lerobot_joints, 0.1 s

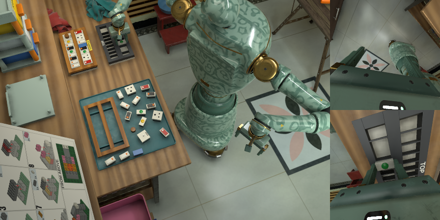R joints 67 109 -93 113 -112 64 -78, 253 -557 812, -1 -1 -100, 91 -42 0, 48. L joints 63 93 -43 135 138 -118 83, 329 378 987, 0 0 -100, 0 -100 0, 110. Torso joints 271. Base. Camera 929 444 2214, -34 -32 -89, -70 72 1
{"right_j1.pos": 67.4, "right_j2.pos": 109.5, "right_j3.pos": -93.0, "right_j4.pos": 113.3, "right_j5.pos": -111.7, "right_j6.pos": 64.2, "right_j7.pos": -77.6, "right_grip.pos": 43, "left_j1.pos": 62.6, "left_j2.pos": 92.7, "left_j3.pos": -42.7, "left_j4.pos": 135.0, "left_j5.pos": 137.8, "left_j6.pos": -117.8, "left_j7.pos": 83.1, "left_grip.pos": 100, "t1.pos": 271.0, "forward.pos": 0.0, "left.pos": 0.0, "turn_left.pos": 0.0}

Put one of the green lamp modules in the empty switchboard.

{"right_j1.pos": 67.4, "right_j2.pos": 109.4, "right_j3.pos": -92.8, "right_j4.pos": 113.1, "right_j5.pos": -111.3, "right_j6.pos": 64.6, "right_j7.pos": -78.3, "right_grip.pos": 57, "left_j1.pos": 62.6, "left_j2.pos": 92.6, "left_j3.pos": -42.7, "left_j4.pos": 135.0, "left_j5.pos": 137.7, "left_j6.pos": -117.8, "left_j7.pos": 83.1, "left_grip.pos": 100, "t1.pos": 271.1, "forward.pos": -0.1, "left.pos": -0.1, "turn_left.pos": 0.0}
